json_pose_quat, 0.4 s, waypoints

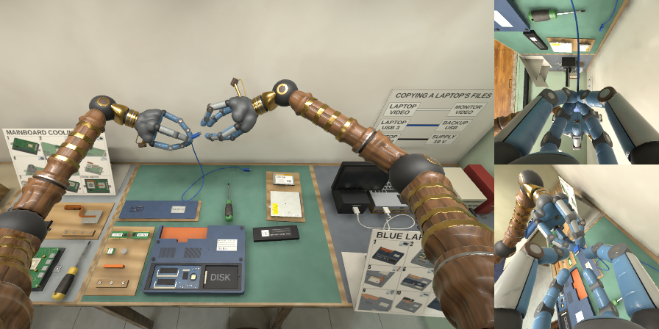R 760 132 351, -3 88 -48, 0 -48 -88, 43, tips 0 -31 178, 31 0 178, 0 31 179, -32 0 178. L 759 220 302, 0 -88 -47, 70 33 -63, 4, tips 0 11 177, 9 0 177, 2 -12 178, -11 1 177. Base. Camera 119 2 862, 68 0 -74, 0 -100 0
{"right": {"position": [0.760, 0.132, 0.351], "rotation": [0.509, -0.861, -0.007, 0.013], "gripper": 0.043, "thumb": [0.000, -0.031, 0.178], "index": [0.031, 0.000, 0.178], "middle": [0.000, 0.031, 0.179], "ring": [-0.032, 0.000, 0.178]}, "left": {"position": [0.759, 0.220, 0.302], "rotation": [0.194, 0.327, 0.793, -0.475], "gripper": 0.004, "thumb": [0.000, 0.011, 0.177], "index": [0.009, 0.000, 0.177], "middle": [0.002, -0.012, 0.178], "ring": [-0.011, 0.001, 0.177]}, "base": [0.000, 0.000, 0.000]}

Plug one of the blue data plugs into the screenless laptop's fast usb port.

{"right": {"position": [0.760, 0.140, 0.347], "rotation": [0.512, -0.859, -0.016, 0.019], "gripper": 0.041, "thumb": [0.000, -0.029, 0.178], "index": [0.030, 0.000, 0.178], "middle": [0.000, 0.028, 0.179], "ring": [-0.030, 0.000, 0.178]}, "left": {"position": [0.760, 0.220, 0.303], "gripper": 0.000, "thumb": [0.000, -0.001, 0.170], "index": [-0.009, 0.000, 0.165], "middle": [0.000, 0.009, 0.164], "ring": [0.008, 0.000, 0.165]}}
